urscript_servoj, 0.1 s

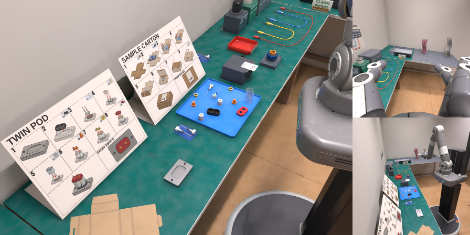R joints 77 18 -16 138 26 -70 108, 1 -623 430, -16 -98 -10, -99 16 5, 123, tips 0 -76 176, 30 121 160, 0 70 178, -30 121 160. Torso joints 818. Camera 289 750 880, 23 -69 -68, -95 -31 -1
servoj([1.3494, 0.3160, -0.2804, 2.4129, 0.4586, -1.2169, 1.8915])
rq_move(49)
set_thumb([0.000, -0.076, 0.176])
set_index([0.030, 0.121, 0.160])
set_middle([0.000, 0.070, 0.178])
set_ring([-0.030, 0.121, 0.160])
set_torso([0.818])

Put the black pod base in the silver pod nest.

servoj([1.2655, 0.3305, -0.2396, 2.4503, 0.6040, -1.2430, 1.8429])
rq_move(77)
set_thumb([0.000, -0.069, 0.176])
set_index([0.030, 0.125, 0.157])
set_middle([0.000, 0.058, 0.178])
set_ring([-0.030, 0.125, 0.157])
